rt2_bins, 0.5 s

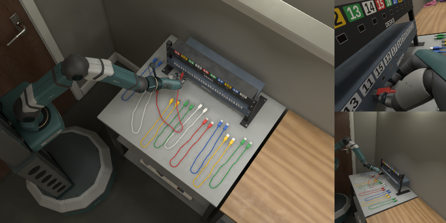R 710 -267 900, 81 24 -54, 28 -96 -1, 1, tips 15 36 124, 16 59 126, 6 45 63. Base. Camera 111 -866 2480, 25 29 -92, 75 -67 -1

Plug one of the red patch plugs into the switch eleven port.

0 130 136 129 128 128 131 255 129 137 122 130 120 121 128 128 128 128 128 128
